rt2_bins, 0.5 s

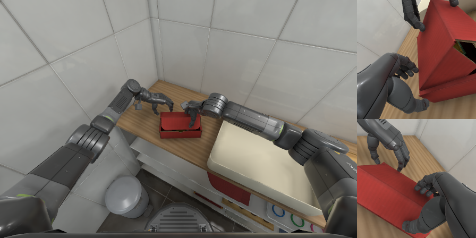R 513 -50 924, -2 24 -97, 99 14 2, 71, tips 15 3 124, 21 89 126, 4 89 125, -13 90 121, -28 91 109. L 604 81 875, 6 -18 -98, -23 96 -19, 61, tips 15 -9 125, 20 -85 125, 4 -84 125, -12 -84 122, -28 -87 109. Base. Head 0 50. Camera 71 0 1451, 64 0 -77, 0 -100 0

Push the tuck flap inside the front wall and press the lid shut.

0 141 128 110 129 120 128 96 128 130 128 128 128 128 128 128 128 128 128 128 128 128 128 129 128 128 128 128 128 95 128 128 128 128 128 128 128 128 128 128 128 128 128 128 128 128 128 128 128 128
